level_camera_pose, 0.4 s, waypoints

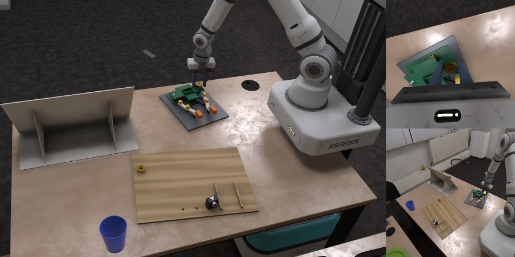R 92 1013 1397, 0 100 0, 98 0 18, 36. Base. Camera 1076, 4 67 74, 100 -6 0
R523753599500600500598500518036 B500500500

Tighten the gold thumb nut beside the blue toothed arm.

R523753599499600500587500549000
